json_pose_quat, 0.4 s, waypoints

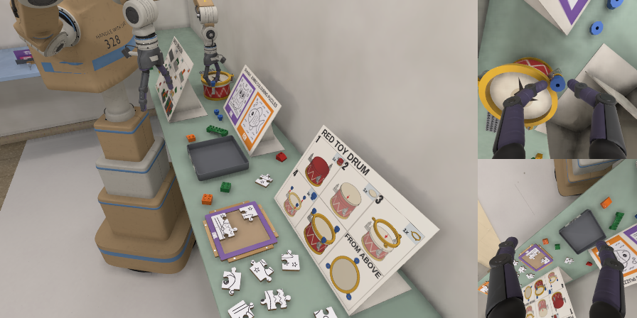R 338 -286 338, 0 0 -100, 21 98 0, 126, tips 0 -74 146, 0 74 147. L 355 304 118, 0 0 -100, -43 -90 0, 32, tips 0 24 146, 0 -24 146. Base. Camera 729 -1078 765, -14 77 -63, 99 16 -2
{"right": {"position": [0.338, -0.286, 0.338], "rotation": [0.000, 0.104, 0.995, -0.001], "gripper": 0.126, "thumb": [0.000, -0.074, 0.146], "index": [0.000, 0.074, 0.147]}, "left": {"position": [0.355, 0.304, 0.118], "rotation": [0.000, -0.975, 0.222, 0.000], "gripper": 0.032, "thumb": [0.000, 0.024, 0.146], "index": [0.000, -0.024, 0.146]}, "base": [0.000, 0.000, 0.000]}

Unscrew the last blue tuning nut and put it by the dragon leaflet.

{"left": {"position": [0.355, 0.303, 0.116], "rotation": [0.000, -0.975, 0.222, -0.001], "gripper": 0.027, "thumb": [0.000, 0.020, 0.146], "index": [0.000, -0.020, 0.146]}}
